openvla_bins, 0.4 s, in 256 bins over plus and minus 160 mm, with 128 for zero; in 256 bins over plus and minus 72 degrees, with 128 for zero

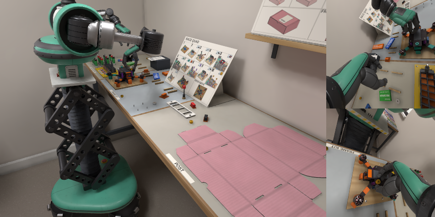R -196 -254 1329, 1 88 48, -100 3 -4, 22, tips 15 28 124, 24 65 125, 6 65 126, -10 41 66, -21 40 59. L -270 -452 1517, 1 88 47, -92 -17 35, 21, tips 15 -22 125, 15 -72 125, 6 -43 74, -10 -40 66, -22 -39 60. Base. Camera 494, -1 -88 -47

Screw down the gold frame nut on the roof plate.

127 128 128 127 75 100 59 128 128 128 128 128 128 128 128 128 128 128 128 128 127 129 128 128 128 128 128 128 57 128 128 128 128 128 128 128 128 128 128 128 128 128 128 128 128 128 128
